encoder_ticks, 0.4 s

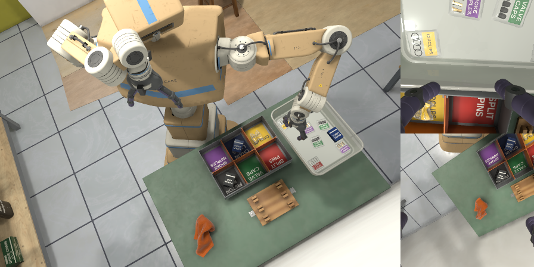R joints 154 -18 -124 51 68 108 -147, 253 45 618, 9 0 -100, 0 100 0, 126, tips 0 -74 146, 0 74 147. L joints 76 106 -115 127 -56 -19 -34, 116 499 120, 0 0 -100, 75 66 0, 59, tips 0 38 146, 0 -38 147. Torso joints 644. Base. Camera 658 331 1440, -36 -16 -92, -10 99 -13
3802,1845,636,2628,2825,3275,380,126,0,-74,146,0,74,147,2918,3252,737,3493,1415,1832,1655,59,0,38,146,0,-38,147,644,0,0,2048

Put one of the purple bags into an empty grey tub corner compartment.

3800,1844,633,2626,2825,3275,379,126,0,-74,146,0,74,147,2915,3330,608,3304,1579,1928,1263,60,0,39,146,0,-38,147,645,0,0,2048
